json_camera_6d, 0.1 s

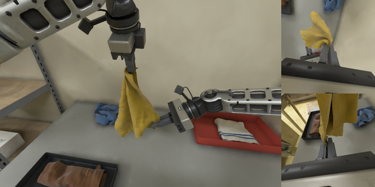R 52 114 442, -86 43 26, -1 -52 85, 2. L -28 -82 369, 7 55 83, 18 -83 54, 5. Base. Head -6 32. Camera 513, 0 -85 -52
{"right": {"position": [0.052, 0.114, 0.442], "rotation": [-0.504, -0.733, -0.456, -0.010, -0.523, 0.852], "gripper": 0.002}, "left": {"position": [-0.028, -0.082, 0.369], "rotation": [-0.982, -0.113, 0.154, 0.179, -0.825, 0.535], "gripper": 0.005}, "base": [0.000, 0.000, 0.000], "head": [-0.100, 0.552]}

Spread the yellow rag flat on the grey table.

{"right": {"position": [0.070, 0.102, 0.433], "rotation": [-0.542, -0.714, -0.444, -0.010, -0.522, 0.853], "gripper": 0.000}, "left": {"position": [-0.032, -0.080, 0.371], "rotation": [-0.982, -0.090, 0.168, 0.168, -0.825, 0.540], "gripper": 0.007}, "base": [0.000, 0.000, 0.000], "head": [-0.099, 0.552]}
